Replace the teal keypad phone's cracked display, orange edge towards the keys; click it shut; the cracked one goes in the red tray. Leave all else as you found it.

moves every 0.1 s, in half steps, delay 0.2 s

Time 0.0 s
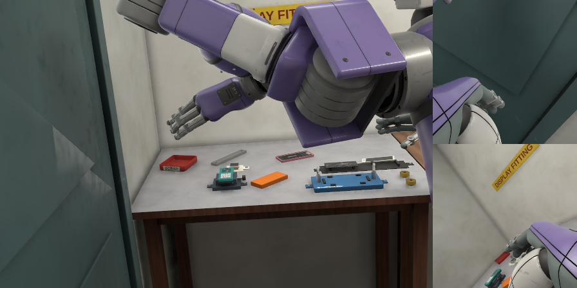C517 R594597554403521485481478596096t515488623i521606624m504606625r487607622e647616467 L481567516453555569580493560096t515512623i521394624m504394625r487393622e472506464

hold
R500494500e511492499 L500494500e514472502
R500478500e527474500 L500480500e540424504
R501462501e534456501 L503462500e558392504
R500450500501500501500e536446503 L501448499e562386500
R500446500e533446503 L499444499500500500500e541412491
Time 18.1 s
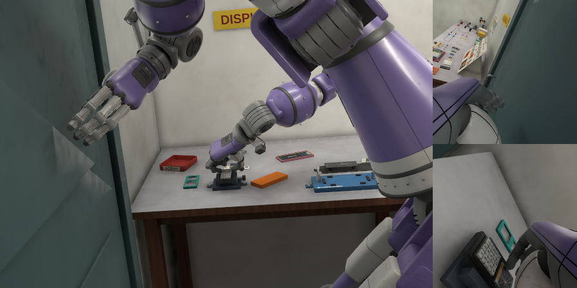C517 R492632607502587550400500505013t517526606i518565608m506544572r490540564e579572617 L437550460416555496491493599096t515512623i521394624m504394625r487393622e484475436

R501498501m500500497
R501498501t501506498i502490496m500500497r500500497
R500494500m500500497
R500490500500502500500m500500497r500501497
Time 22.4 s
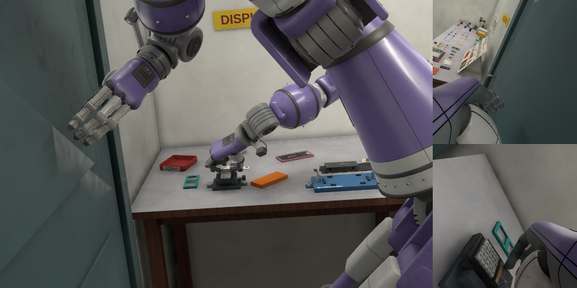C517 R491632607497587550400493506013t517527607i518566608m506543571r490540564e581572616 L438550460416555496491493599096t515512623i521394624m504394625r487393622e484475436

Ri501493497m500500497r500500497
Rt500504498i501494497m500500497
Rt500503498i501495498m500500497r500501497
hold
Rm500501498r500501499
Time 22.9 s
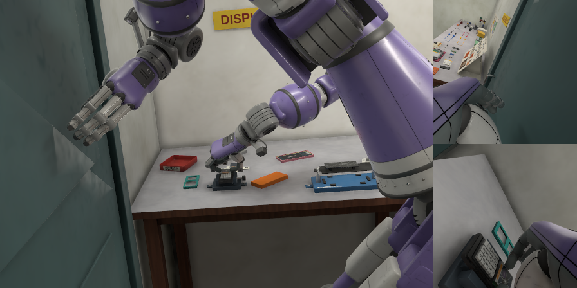C517 R491632607497587550400493506013t517527607i518565608m506544566r490541558e581572616 L438550460416555496491493599096t515512623i521394624m504394625r487393622e484475436

Rm500501499r500501500
R500500500
R500498500
R500496500
R500492500
R499486501499502501500
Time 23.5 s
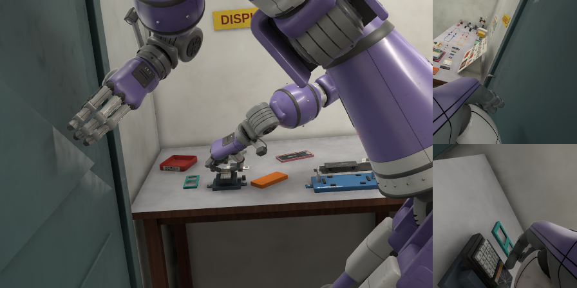C517 R491631607497587550400493506013t518527607i518565608m506544565r490542558e581572616 L438550460416555496491493599096t515512623i521394624m504394625r487393622e484475436

R497478503499508501500
R488474513497518500500
R472476531496528502500
R457486547494534500500
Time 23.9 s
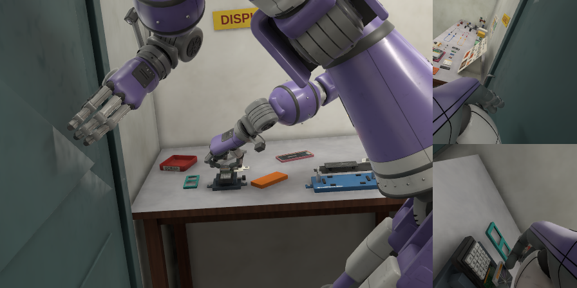C517 R490627608500587549401493513013t518527607i518565608m506544565r490542558e580573616 L438550460416555496491493599096t515512623i521394624m504394625r487393622e484475436

R448492558494536500500
R445496561494536500500e437526486
R445498563493536502500t500504498i501494497
R444500565493538502500i501493497m500500499r500501499
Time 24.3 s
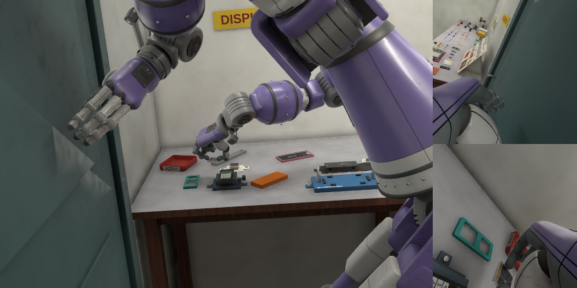C517 R480625619512589543408494538013t518527607i518565608m506544565r490542558e569579613 L438550460416555496491493599096t515512623i521394624m504394625r487393622e484474436

R444500565493538502500t500505498r500501498
R444498565496538502500t500506497i501492496
R445498563496536502500t500507497i501491496m500501499
R445498563493536502500
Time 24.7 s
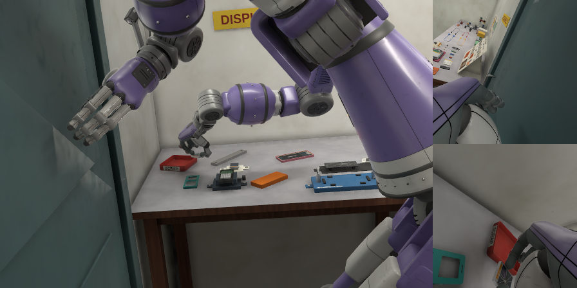C517 R469625633523591534423496563013t518527607i518565608m506544564r490543556e552583609 L438550460416555496491493599096t515512623i521394624m504394625r487393622e484474437

R445498566493538502500
R452504559496534502500
R458510549496528502500
R471520535499520501500
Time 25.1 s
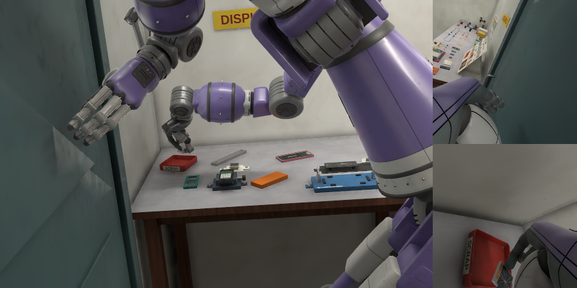C517 R458626646530593521443499582014t518527607i517565608m506545563r490543556e532580605 L437550460416555496491493599096t515512623i521394624m504394625r487393622e484474437

R484530521
R493530510
Rt500506497i502492496
Rt499504498i501494497
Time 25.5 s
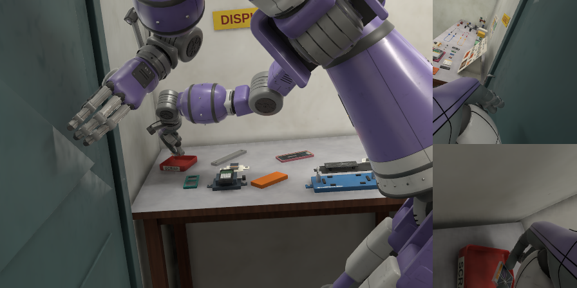C517 R453631651531593518450500587014t518527607i517565608m506545563r490543556e523576602 L438550460416555496491493599096t515512623i521394624m504394625r487393622e484474437

R500500500t500503498i501495498m500499500
Rt499503498m500499501r500500501
R500506503
R499514507m500500502r500499501
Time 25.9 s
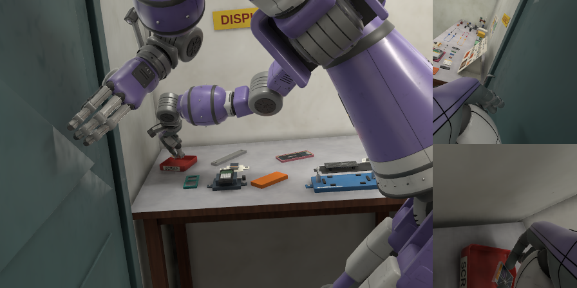C517 R453632651531593518450500587013t517527607i518565608m506545563r490543556e523577602 L438550460416555496491493599096t515512623i521394624m504394625r487393622e484474437

R498520509
R497524503
R499524501
R500518500
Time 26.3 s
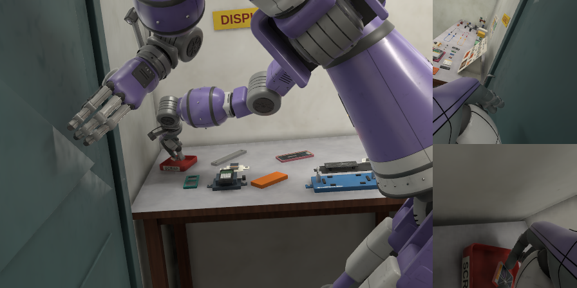C517 R453636652531593518450500587013t517527607i518565608m506545565r490542557e522576601 L438550460416555496491493599096t515512623i521394624m504394625r487393622e484474436

R500510500
R500506500
hold
R500500500
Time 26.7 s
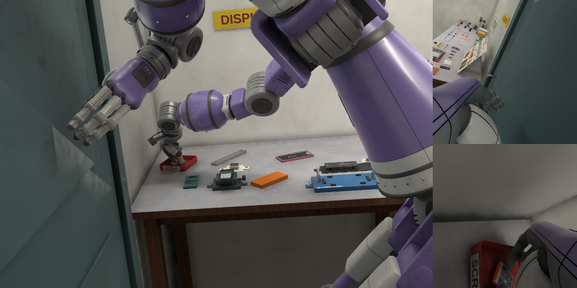C517 R453638652531593518450500587013t517527607i518565608m506545565r490542557e521576600 L438550460416555496491493599096t515512623i521394624m504394625r487393622e484474436

hold
Rt500501499i500497499
Rt500500501i500499500
Rt500499500i500501500
Rt500498500i500502500
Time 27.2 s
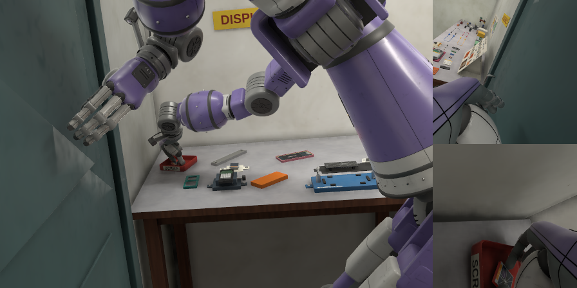C517 R453638652531593518450500587013t517527607i518565608m506545565r490542557e521576600 L438550460416555496491493599096t515512623i521394624m504394625r487393622e484474436

Rt500496500i500506500m500500502r500499502
Rt500497499i499505499m500499505r500499505
Rm500499507r500499505
Rt500500499r500499506
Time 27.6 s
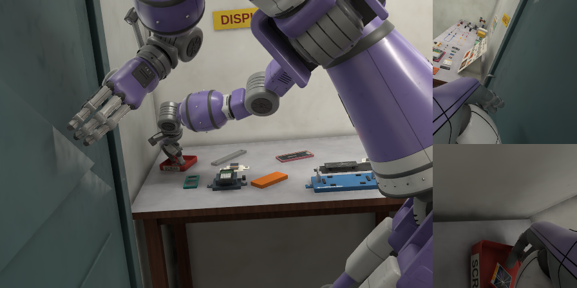C517 R453638652531593518450500587019t517523607i518570608m506544567r490541559e521576600 L438550460416555496491493599096t515512623i521394624m504394625r487393622e484474437

Rm500500504
Rr500500503
hold
Ri500499500m500500501r500500501
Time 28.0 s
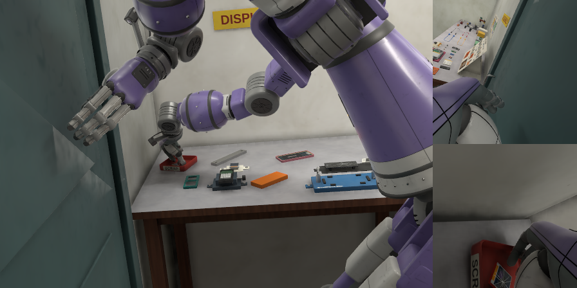C517 R453638652531593518450500587019t517523606i517571607m506544573r490540565e521576600 L438550460416555496491493599096t515512623i521394624m504394625r487393622e484474437

R500492500
R500480500500498500500
R504468498501490499500
R508460497503478497500
R521462492503470497500e563510535
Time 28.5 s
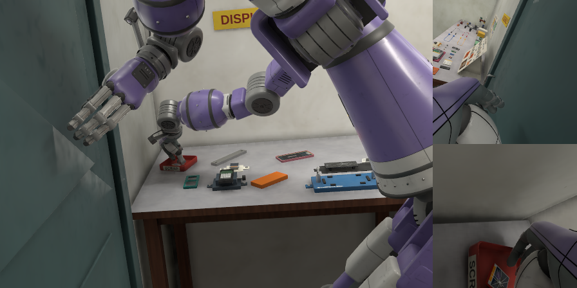C517 R453635652531593519449500586018t517523606i517570607m506544574r490540566e523577601 L437550460416555496491493599096t515512623i521394624m504394625r487393622e484474436

R539474484504468498500
R553488478506466497500
R560496476504466496500
R563500476504466496500
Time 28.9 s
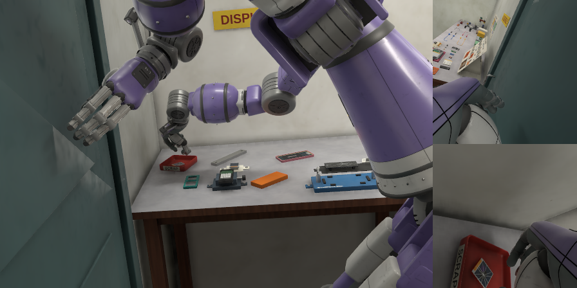C517 R459628650527592528431498573018t517523606i517570607m506544574r490540566e540579609 L438550460416555496491493599096t515512623i521394624m504394625r487393622e484474436

R563502476503466497500
R563502476503466497500
R564502474506466497500
R565500476506464497500e584452536
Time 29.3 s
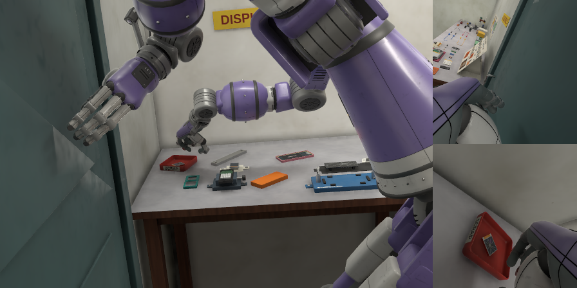C517 R472628645521590538415498552018t517523606i517570607m506544574r490540566e560577615 L438550460416555496491493599096t515512623i521394624m504394625r487393622e484474436

R563502476504466496500e575442536
R563502476504466496500
R563502476504466496500
R557506479503468497500
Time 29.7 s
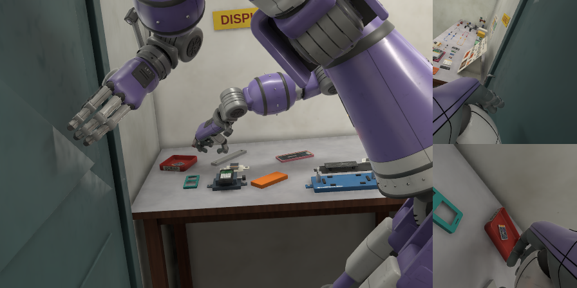C517 R485628640512588546404498528018t517523606i517570607m506544574r490540566e577566622 L438550460416555496491493599096t515512623i521394624m504394625r487393622e484475436

R546514482503474497500
R531522487501484499500
R517530494
R508528500
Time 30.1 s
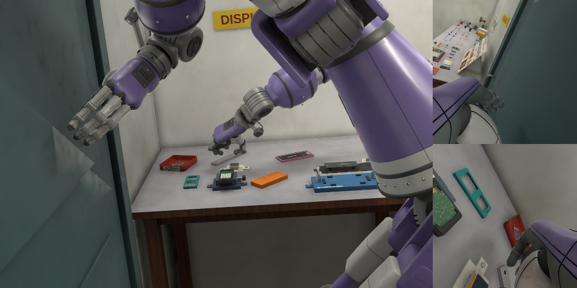C517 R496630635503587550400500506018t517523606i517570607m506544574r490540566e586556625 L438550460416555496491493599096t515512623i521394624m504394625r487393622e484475436

hold
R501504499
hold
hold
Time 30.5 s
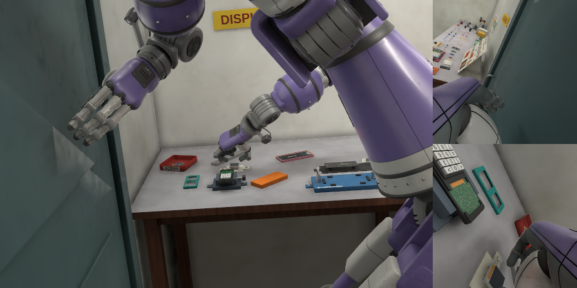C517 R498634635502587550400500505018t517523606i517570607m506544574r490540566e587558623 L438550460416555496491493599096t515512623i521394624m504394625r487393622e484475436

R500506500
R500514500
R500516500
R499514501
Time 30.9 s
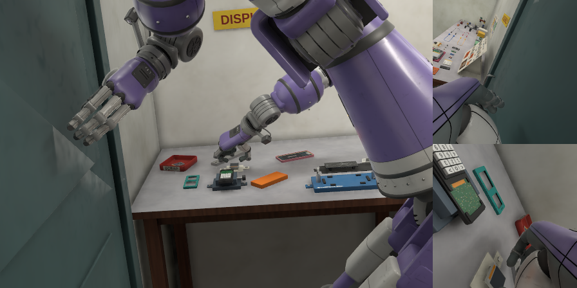C517 R498635635503587550400500505018t517523606i517570607m506544574r490540566e587560622 L438550460416555496491493599096t515512623i521394624m504394625r487393622e484475436

R500508500501500499500
hold
hold
hold
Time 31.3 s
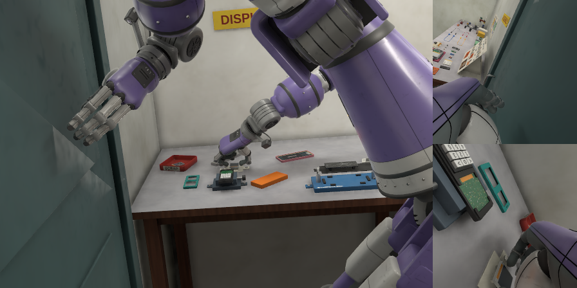C517 R498638635503586550400500505018t517523606i517570607m506544574r490540566e587561622 L438550460416555496491493599096t515512623i521394624m504394625r487393622e484475436

Rt500505500i500495500
hold
Ri501495500
Ri501495500
Rt500499499i500498499
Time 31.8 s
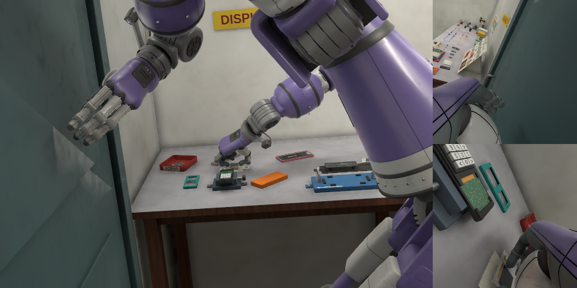C517 R498638635503586550400500505013t517527606i517566608m506544574r490540566e587561622 L438550460416555496491493599096t515512623i521394624m504394625r487393622e484475436

Rt500502498i500496498m500500498r500500498
Rt501506497i501494496m500500497r500500497
Rt501507498i501494497m500500497
Rt501508498i502491497m500500497r500500497
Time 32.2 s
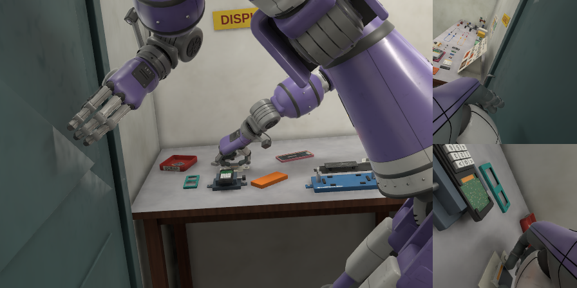C517 R498638635503586550400500505013t517526606i517565608m506544573r490540565e587561622 L438550460416555496491493599096t515512623i521394624m504394625r487393622e484475436

Rm500500497r500500497
Rm500500497
Rm500500497r500501497
hold
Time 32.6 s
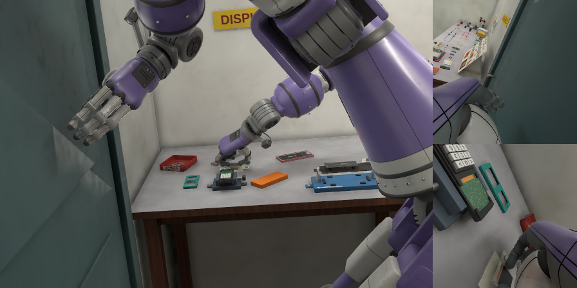C517 R498637635503586550400500505013t517527607i518565608m506544569r490540561e587561622 L438550460416555496491493599096t515512623i521394624m504394625r487393622e484475436

Rm500500497r500501497
hold
Rt501508496m500500497r500501498
hold
R501500501
R501496501m500501499r500501499
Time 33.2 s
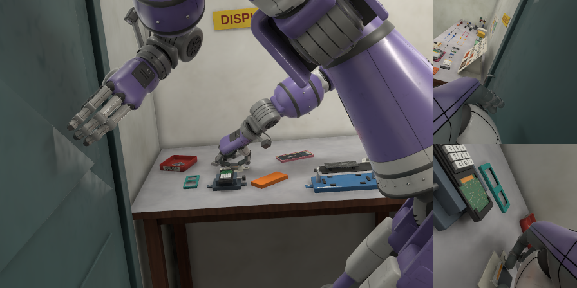C517 R498637635503586550400500505013t518527607i518565608m506544564r490542557e587561622 L438550460416555496491493599096t515512623i521394624m504394625r487393622e484475436

R500494500t500506497i501493496m500501499
R499486499t499505498i500494497
R499476499
R498464490
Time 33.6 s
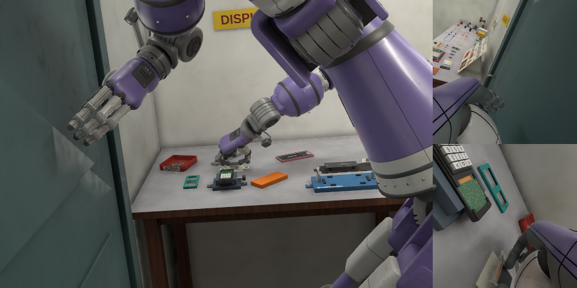C517 R498636635503587550400500505013t518527607i518565608m506545563r490543556e587560622 L438550460416555496491493599096t515512623i521394624m504394625r487393622e484475436

R496452478
R492458455
R485478430
R482494416i501493497e483558474
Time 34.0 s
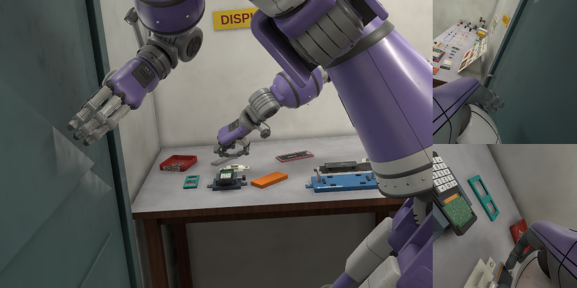C517 R497627629503587550400500505013t517527607i517565608m506545563r490543556e586556624 L438550460416555496491493599096t515512623i521394624m504394625r487393622e484475436

R479498410t500506497e480566466
R484502423e481562464
R489510441t500507497i501492497e484550467
R493518464
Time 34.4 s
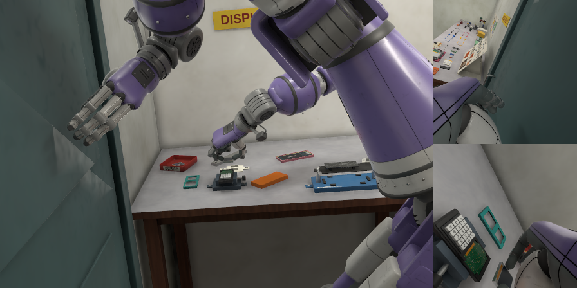C517 R493626612503586550400500505013t517527607i517565608m506545563r490543556e583569618 L437550460416555496491493599096t515512623i521394624m504394625r487393622e484474437

R496522480i502492496
R500520492
Ri502491496
hold
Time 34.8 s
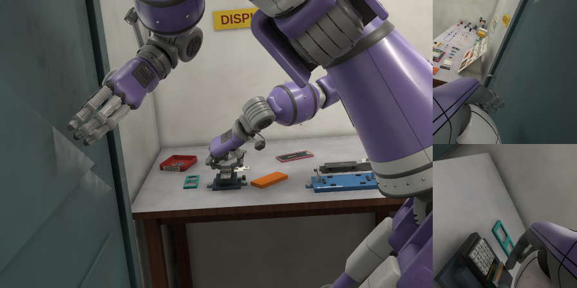C517 R492630606503586550400500505013t517527607i518565608m506545563r490543556e582575613 L438550460416555496491493599096t515512623i521394624m504394625r487393622e484475436

R500500500
Rt501505497i501494497
R499502499500502500500t500503498i500496498
R499502499499504501500m500500501r500500501
R500504500499506501500r500499501
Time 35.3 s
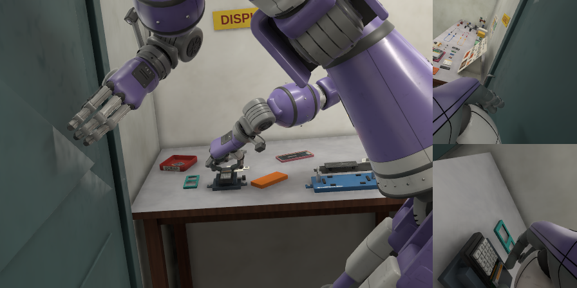C517 R492631606503586550400500506013t517527607i518566608m506545563r490543556e581575613 L438550460416555496491493599096t515512623i521394624m504394625r487393622e484475436

R501506501m500500502r500499502
R500504500
R500504500
R500504500i501495498
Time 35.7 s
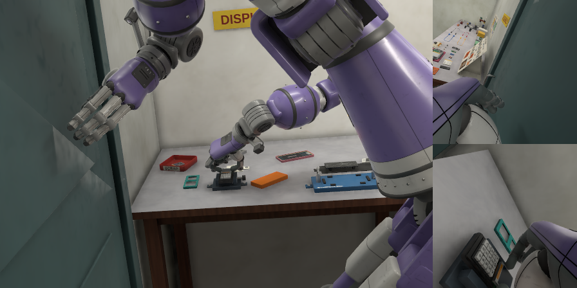C517 R492632606504587550400500509013t517527607i517566608m506545565r490542558e581576612 L438550460416555496491493599096t515512623i521394624m504394625r487393622e484475436

Rr500500499
R500502500t501504498i501494498
Rt501505498i501493498m500500499
Ri501493497r500501499
Rt500503499i500496499
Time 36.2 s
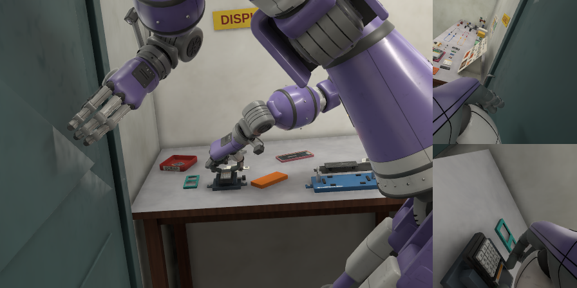C517 R492632606504587550400500509013t517527607i517566608m506545565r490542557e582577612 L438550460416555496491493599096t515512623i521394624m504394625r487393622e484475436

R500500500t500500499i500501500m500500501r500500501
Rt500499500m500500501r500499501
Rt500498500i500502500
Rt500497500i500503500
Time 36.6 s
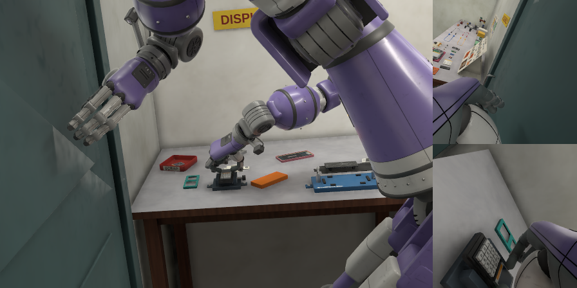C517 R492632606504587549400500508013t517527607i517566608m506545565r490543557e581577612 L438550460416555496491493599096t515512623i521394624m504394625r487393622e484475436

Rt499492501i499508500m500499504r500499504
R499490501i499508499m500500506r500499505
R496474502t499495500m500500506r500499506
R473470506500498500500m500500505r500499505
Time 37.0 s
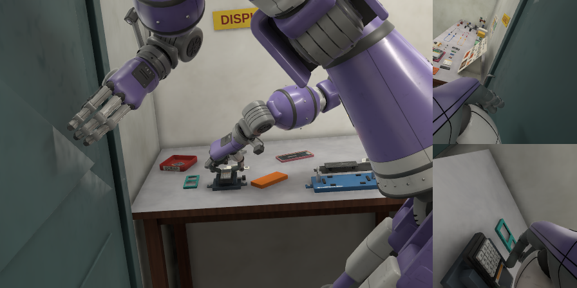C517 R492632606504587549400500509021t517521607i517571608m506544567r490541559e581576612 L438550460416555496491493599096t515512623i521394624m504394625r487393622e484475436

R437478516500496500500t500500499m500499504
R412492523500496500500
R402500524500496500500r500500501
R416514518500496500500
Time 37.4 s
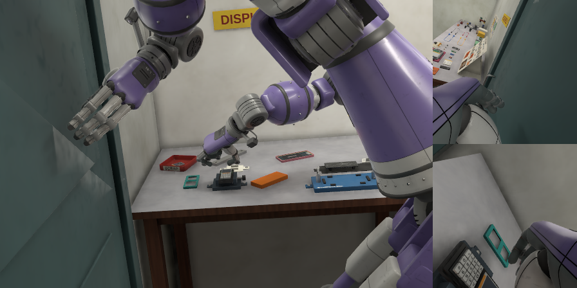C517 R483627609503587550400500507026t516518607i516575607m506544573r490540565e572579612 L438550460416555496491493599096t515512623i521394624m504394625r487393622e484475436

R441530514500496500500
R465542509
R483544504
R494534500
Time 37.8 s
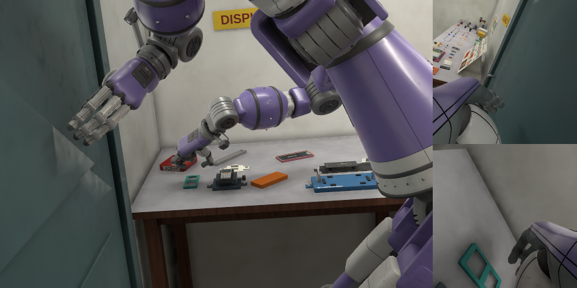C517 R467631613503587550400501504026t516519607i516575607m506543574r490540566e561583609 L438550460416555496491493599096t515512623i521394624m504394625r487393622e484475436

R500518500
hold
hold
hold
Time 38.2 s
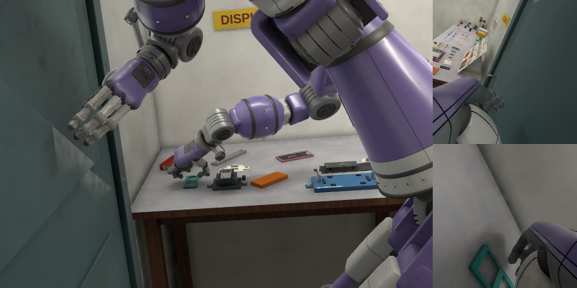C517 R465637613502587550400500504026t516519607i516575607m506543574r490540566e560584607 L438550460416555496491493599096t515512623i521394624m504394625r487393622e484475436

R500506500
R501512499500502500500
R501514499
R499512499
R499506499
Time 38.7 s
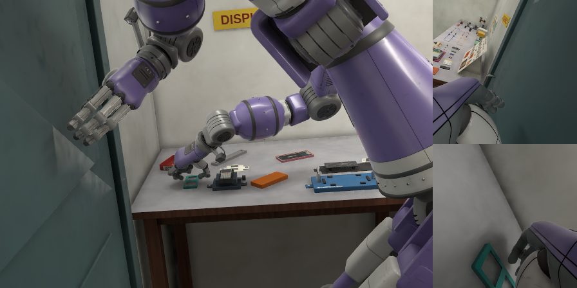C517 R466639613503587550400500505026t516519607i516575607m506543574r490540566e560585606 L438550460416555496491493599096t515512623i521394624m504394625r487393622e484475436

hold
hold
Rt501505500i501495500
hold
hold
